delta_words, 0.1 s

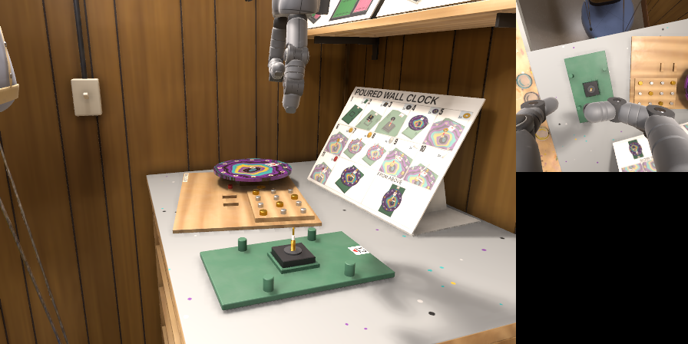R 43 49 645, -11 99 1, -6 -2 100, 76, tips 0 -77 175, 15 -9 133, -15 52 173. Camera 337, 0 27 96, 100 0 0

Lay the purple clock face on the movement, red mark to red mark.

R left 19 down 30 away 40 tipaway 2 cw 17 tipleft 8 close 1t500501500i500498498m500501500
